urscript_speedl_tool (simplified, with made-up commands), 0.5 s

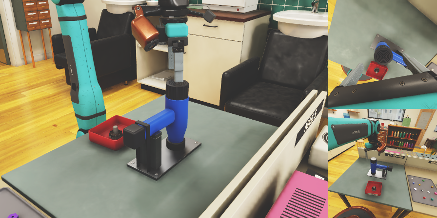R 30 246 759, 4 100 -4, 10 -4 -99, 110. Camera 477, 0 42 91, 100 -1 0

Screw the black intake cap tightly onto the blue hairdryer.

speedl(in_tool([-0.025, -0.049, -0.050, -0.42, 0.01, -1.90]), a=5)
rq_move(1)
